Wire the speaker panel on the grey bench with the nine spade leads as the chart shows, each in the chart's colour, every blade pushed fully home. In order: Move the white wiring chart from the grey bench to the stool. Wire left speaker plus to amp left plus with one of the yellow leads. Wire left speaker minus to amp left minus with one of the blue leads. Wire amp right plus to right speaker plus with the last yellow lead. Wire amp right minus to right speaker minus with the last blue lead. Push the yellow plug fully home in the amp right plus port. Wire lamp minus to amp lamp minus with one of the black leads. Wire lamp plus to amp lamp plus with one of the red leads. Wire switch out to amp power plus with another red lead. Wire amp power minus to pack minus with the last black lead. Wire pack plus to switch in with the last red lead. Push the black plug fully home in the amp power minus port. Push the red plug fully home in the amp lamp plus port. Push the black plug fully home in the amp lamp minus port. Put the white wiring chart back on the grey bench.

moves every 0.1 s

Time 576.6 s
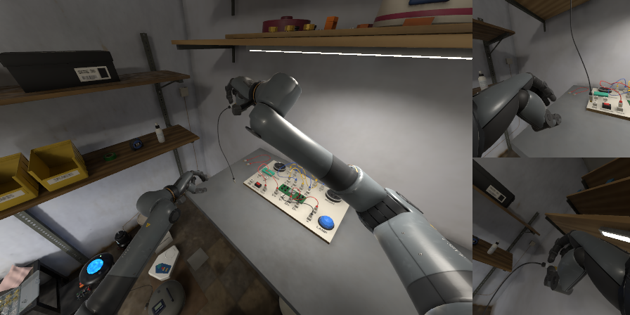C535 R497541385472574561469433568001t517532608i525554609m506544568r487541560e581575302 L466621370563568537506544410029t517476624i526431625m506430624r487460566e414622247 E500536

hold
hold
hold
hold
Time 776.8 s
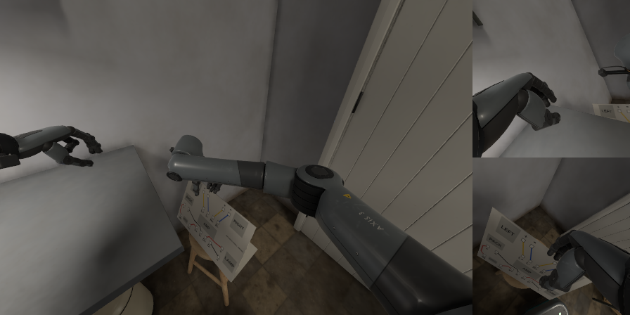C535 R467619361478595477566532568047t517515624i526578625m506579624r485579621e541563310 L399562340518589542500543410022t517472623i525434625m506434624r487460566e394508212 E500536

R500520500e500521500 L500520500e500521500
R500520500e500521500 L500520500e501520500
R500518500e501519500 L500517500e503518500
R500513499e501516501 L501513500e504515500
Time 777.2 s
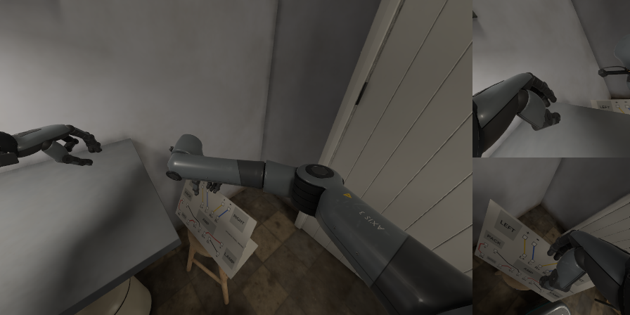C535 R467618361478595477566532568047t517515624i526578625m506579624r485579621e541562310 L399561340518589542500543410022t517472623i525434625m506434624r487460566e394507212 E500536

R500508500e501511500 L501508500e502510500
R500504500 L500504499e500505500
Le499501500
hold
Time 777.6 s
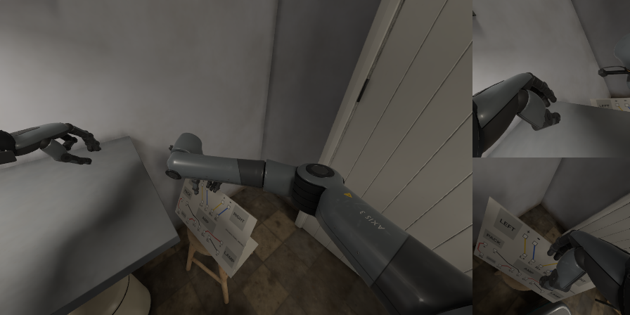C535 R467617361478595477566532568047t517515624i526578625m506579624r485579621e541563310 L399560340518589542500543410022t517472623i525434625m506434624r487460566e395508212 E500536

hold
hold
R505501504
R510502510
